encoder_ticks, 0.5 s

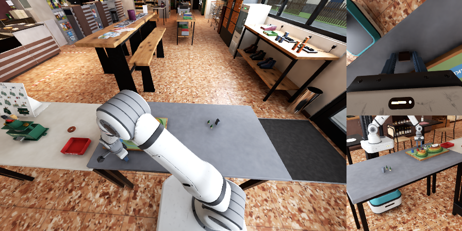R joints -67 46 103 0 31 -83, 269 497 17, 1 1 -100, 48 87 1, 40. Torso joints 556. Base. Camera 2 157 746, 67 6 -74, 9 -100 0
1282,2569,3219,2044,2399,1098,40,556,0,0,2048

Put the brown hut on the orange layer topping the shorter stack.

1282,2570,3219,2044,2398,1098,17,556,0,0,2048
